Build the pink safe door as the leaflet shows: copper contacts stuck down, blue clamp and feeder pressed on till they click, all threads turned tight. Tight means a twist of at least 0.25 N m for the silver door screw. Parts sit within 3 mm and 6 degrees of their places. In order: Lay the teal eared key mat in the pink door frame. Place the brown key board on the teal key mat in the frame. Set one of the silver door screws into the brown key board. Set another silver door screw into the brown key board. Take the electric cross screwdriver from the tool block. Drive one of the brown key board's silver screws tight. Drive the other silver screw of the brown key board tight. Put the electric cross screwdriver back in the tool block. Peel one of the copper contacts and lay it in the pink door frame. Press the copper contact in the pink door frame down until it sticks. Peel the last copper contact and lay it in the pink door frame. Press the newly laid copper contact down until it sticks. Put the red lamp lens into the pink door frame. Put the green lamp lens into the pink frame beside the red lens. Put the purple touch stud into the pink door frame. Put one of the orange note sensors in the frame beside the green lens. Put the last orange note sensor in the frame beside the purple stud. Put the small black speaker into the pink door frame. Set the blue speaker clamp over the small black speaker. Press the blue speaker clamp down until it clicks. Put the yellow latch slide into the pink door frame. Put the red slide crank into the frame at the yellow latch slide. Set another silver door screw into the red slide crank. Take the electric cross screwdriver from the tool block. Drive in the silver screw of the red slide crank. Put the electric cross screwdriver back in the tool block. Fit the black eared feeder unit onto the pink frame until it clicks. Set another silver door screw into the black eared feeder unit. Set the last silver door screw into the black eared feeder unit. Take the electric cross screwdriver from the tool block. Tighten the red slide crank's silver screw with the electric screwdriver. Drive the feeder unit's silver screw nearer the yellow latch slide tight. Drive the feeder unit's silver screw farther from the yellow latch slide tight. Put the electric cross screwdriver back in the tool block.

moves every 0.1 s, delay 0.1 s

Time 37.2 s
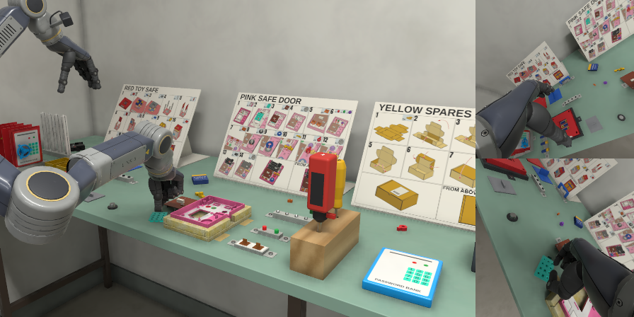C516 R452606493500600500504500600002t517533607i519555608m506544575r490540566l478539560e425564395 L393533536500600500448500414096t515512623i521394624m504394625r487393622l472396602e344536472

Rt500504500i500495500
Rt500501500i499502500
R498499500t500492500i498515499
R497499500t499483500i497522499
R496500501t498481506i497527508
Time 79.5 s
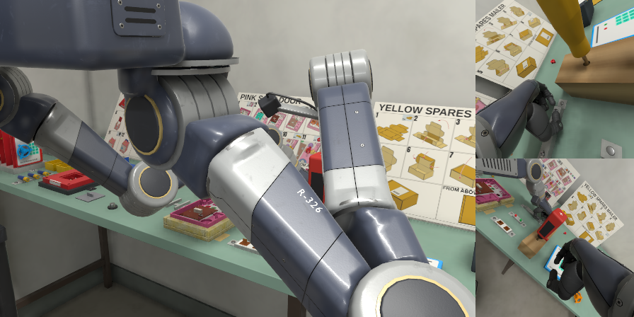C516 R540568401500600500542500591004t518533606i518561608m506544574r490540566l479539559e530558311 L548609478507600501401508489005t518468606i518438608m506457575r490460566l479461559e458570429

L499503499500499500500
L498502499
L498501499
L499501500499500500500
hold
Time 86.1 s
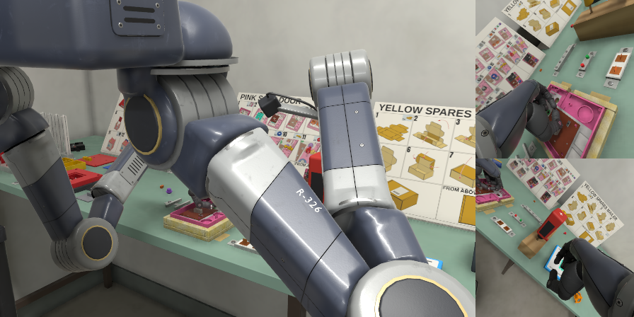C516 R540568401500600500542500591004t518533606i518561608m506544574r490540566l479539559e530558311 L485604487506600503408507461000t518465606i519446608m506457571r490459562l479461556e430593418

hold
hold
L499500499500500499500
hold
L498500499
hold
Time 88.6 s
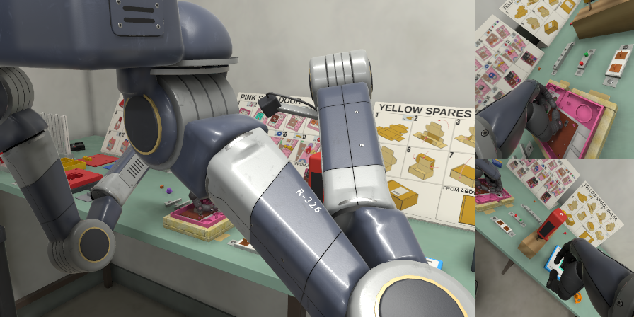C516 R540568401500600500542500591004t518533606i518561608m506544574r490540566l479539559e530558311 L485605487506600502408506461000t518465606i519446608m506457571r490459562l479461556e429593418

L499497500
L499496499
L498496499
L498497500
hold
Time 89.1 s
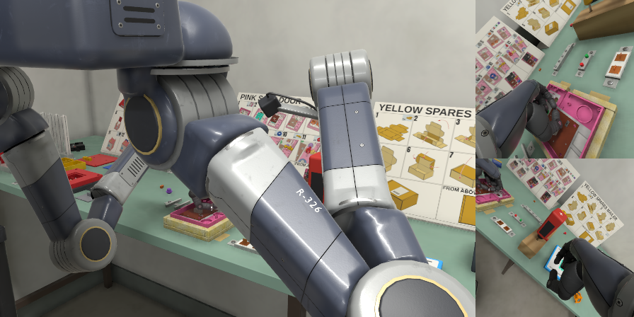C516 R540568401500600500542500591004t518533606i518561608m506544574r490540566l479539559e530558311 L485604487506600503408506461000t518465606i519446608m506457571r490459562l479461556e430593418

L499499500
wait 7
L499500500
L499501500
L498501499
L498501499
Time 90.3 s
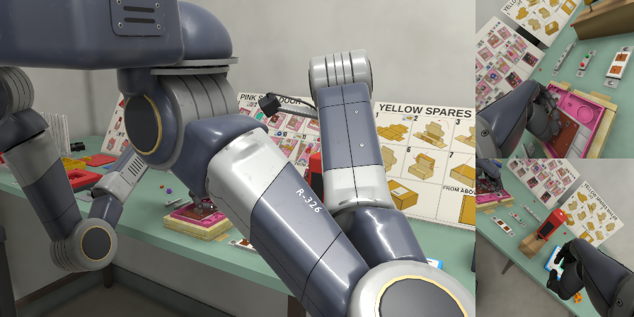C516 R540568401500600500542500591004t518533606i518561608m506544574r490540566l479539559e530558311 L485604487506600502408506461000t518465606i519446608m506457571r490459562l479461556e430593418

L498501499
L498502499
L498502500
L499502500
L499502500
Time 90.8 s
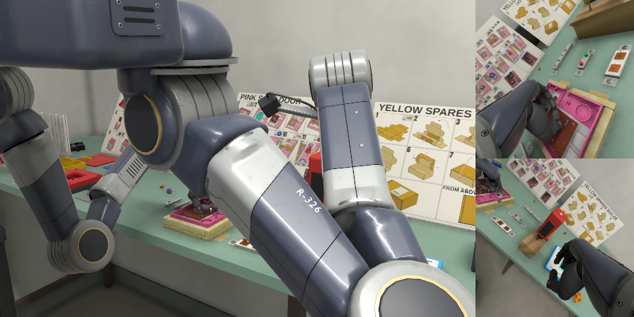C516 R540568401500600500542500591004t518533606i518561608m506544574r490540566l479539559e530558311 L484605487506600503408506461000t518465606i519446608m506457571r490459562l479461556e429593418

hold
hold
hold
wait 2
L499500500
L499498500
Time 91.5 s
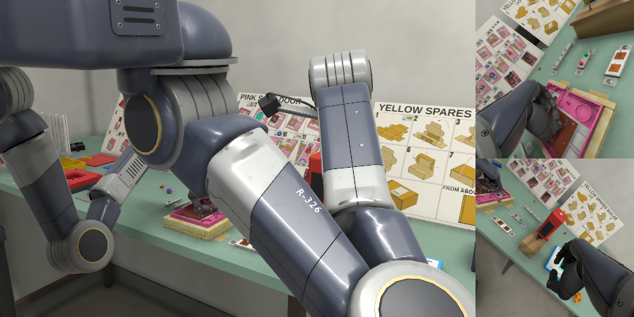C516 R540568401500600500542500591004t518533606i518561608m506544574r490540566l479539559e530558311 L484605487506600502408506461000t518465606i519445608m506457571r490459562l479461556e429593418

L499497500
L499496500
L498496499
L498497499
L499498500
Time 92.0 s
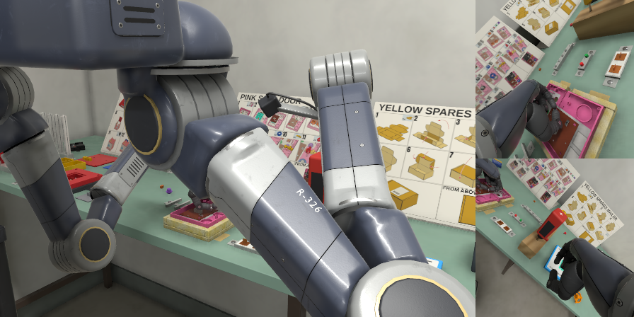C516 R540568401500600500542500591004t518533606i518561608m506544574r490540566l479539559e530558311 L484604487506600502408506461000t518465606i519445608m506457571r490459562l479461556e429593418

hold
hold
hold
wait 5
L499500500
L499501500
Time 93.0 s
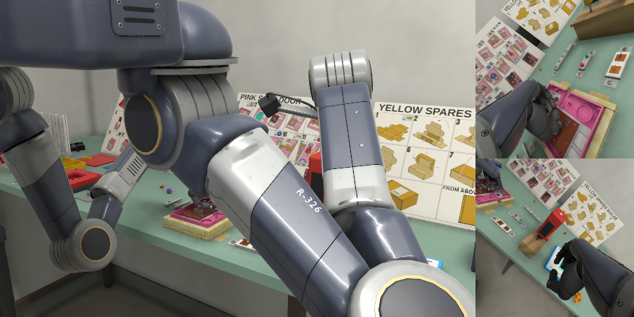C516 R540568401500600500542500591004t518533606i518561608m506544574r490540566l479539559e530558311 L484604487506600502408506461000t518465606i519445608m506457571r490459562l479461556e430593419

L499502499
L500501499
L500501499
L500501499
L499502499
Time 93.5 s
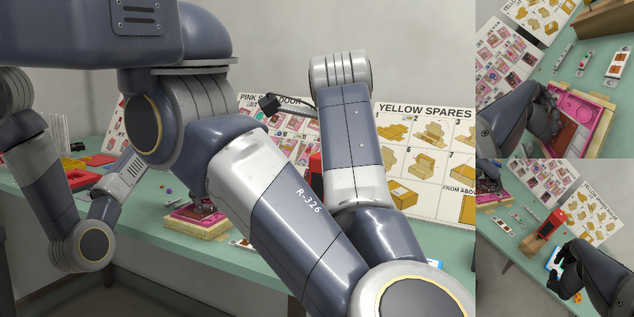C516 R540568401500600500542500591004t518533606i518561608m506544574r490540566l479539559e530558311 L485605487506600502408506461000t518465606i519445608m506457571r490459562l479461556e429593418

L499502500
L499502500
Lt499498499
hold
hold
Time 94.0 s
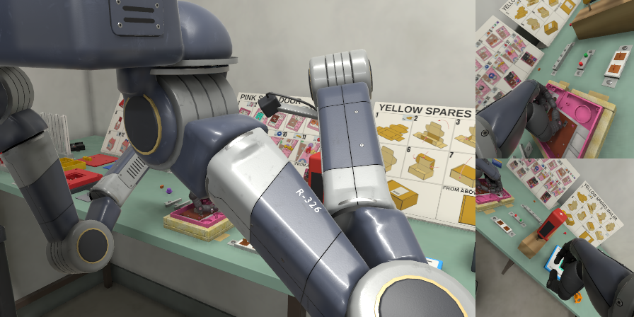C516 R540568401500600500542500591004t518533606i518561608m506544574r490540566l479539559e530558311 L485605487506600502408506461000t518465606i519445608m506457571r490459562l479461556e429593418

hold
hold
L498499500
L498498500
L499497500
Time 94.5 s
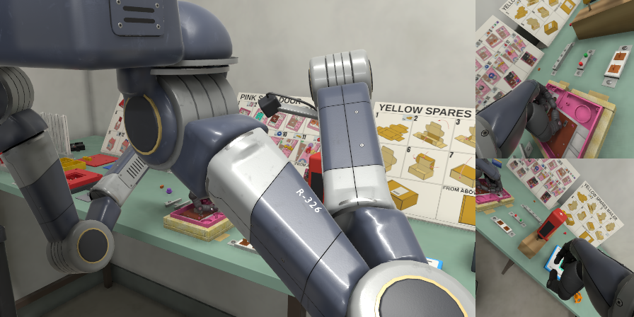C516 R540568401500600500542500591004t518533606i518561608m506544574r490540566l479539559e530558311 L485605487506600502408506461000t517465606i519445608m506457571r490459562l479461556e429593418

L499496500
L499496500
L499497500
hold
L499499499
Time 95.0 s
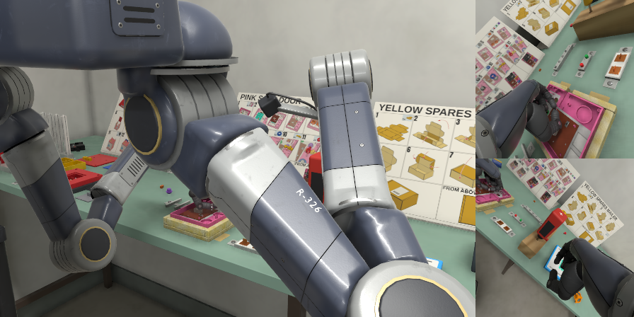C516 R540568401500600500542500591004t518533606i518561608m506544574r490540566l479539559e530558311 L485604487506600502408506461000t517465606i519445608m506457571r490459562l479461556e430593419

Le503499498
hold
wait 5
L499500500
L499501500
L499501501
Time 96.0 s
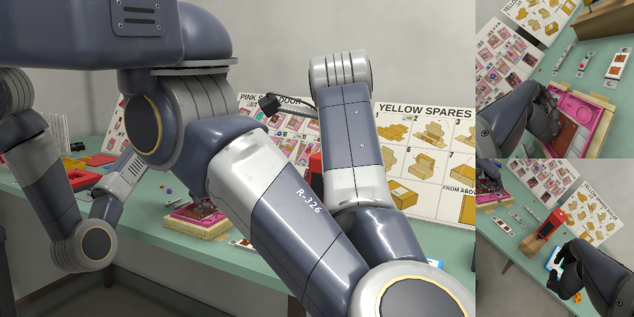C516 R540568401500600500542500591004t518533606i518561608m506544574r490540566l479539559e530558311 L485604487506600503408506461000t517465606i519445608m506457571r490459562l479461556e430593418

L499501501
L499501501
L499502501
L499502500
L498502500
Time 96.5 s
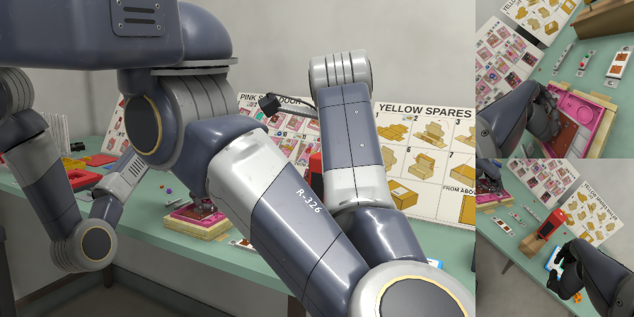C516 R540568401500600500542500591004t518533606i518561608m506544574r490540566l479539559e530558311 L485605487506600502408506461000t517465606i519445608m506457571r490459562l479461556e430593418

hold
L499501500
hold
hold
hold
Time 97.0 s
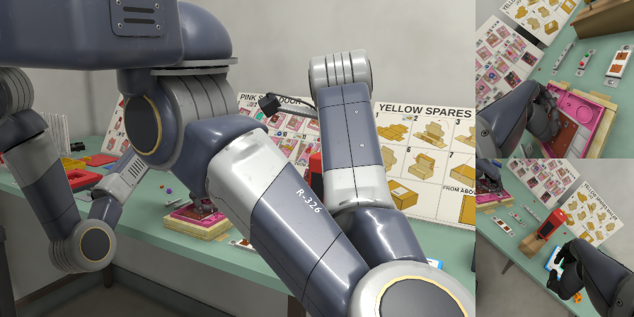C516 R540568401500600500542500591004t518533606i518561608m506544574r490540566l479539559e530558311 L485605487506600503408506461000t517465606i519445608m506457571r490459562l479461556e430593418

L499500500
L499499500
L499498500
L499497500
L499496499
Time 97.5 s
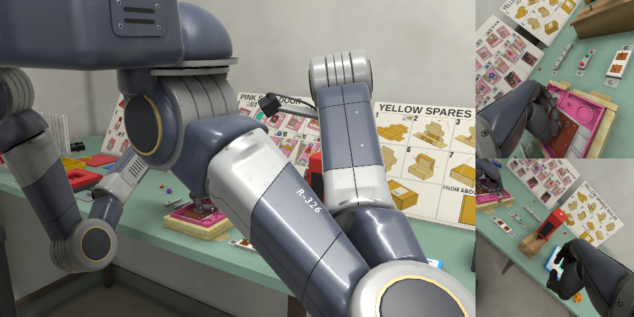C516 R540568401500600500542500591004t518533606i518561608m506544574r490540566l479539559e530558311 L485605488506600502408506461000t517465606i519445608m506457571r490459562l479461556e430593418

L498496499
L499497500
L499498500
hold
hold
hold
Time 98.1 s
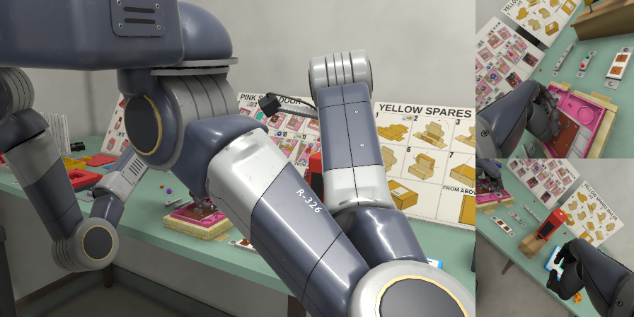C516 R540568401500600500542500591004t518533606i518561608m506544574r490540566l479539559e530558311 L485604487506600502408506461000t517465606i519445608m506457571r490459562l479461556e431593418

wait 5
L499500500
L499501500
L498501500
L497501500
L497501500t501498500
L498502500
L499502500
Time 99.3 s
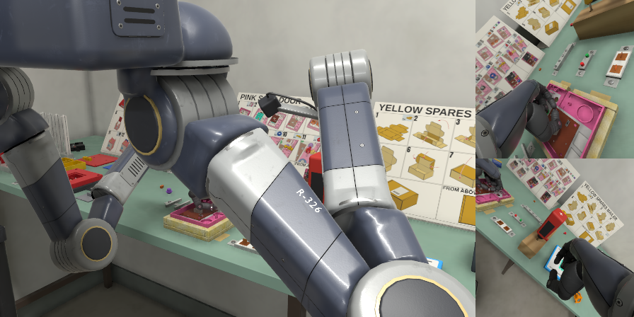C516 R540568401500600500542500591004t518533606i518561608m506544574r490540566l479539559e530558311 L485605488506600503408506461000t518465606i519445608m506457571r490459562l479461556e430593418

L499502500
L499502500
hold
hold
hold
